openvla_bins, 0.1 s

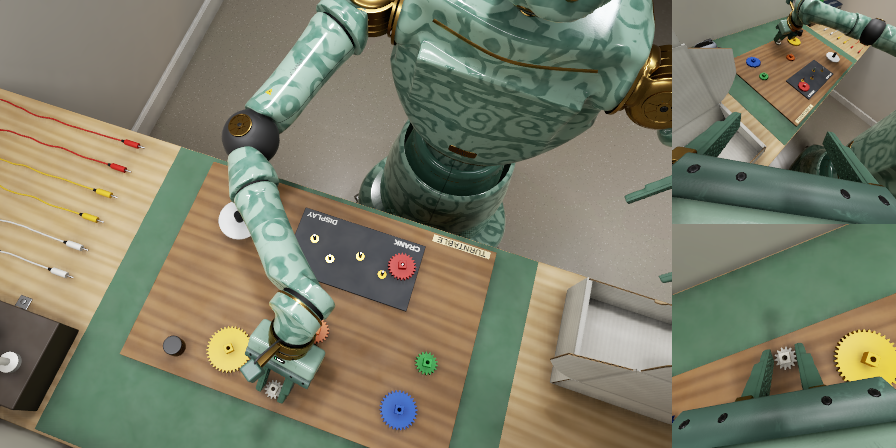R -104 271 859, -27 75 60, -88 -44 15, 30. L 447 17 735, -77 36 53, -22 -92 31, 110. Base. Camera 1739, 1 -36 -93

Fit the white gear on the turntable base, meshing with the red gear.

128 128 128 128 128 128 69 128 128 128 128 128 128 255 128 128 128
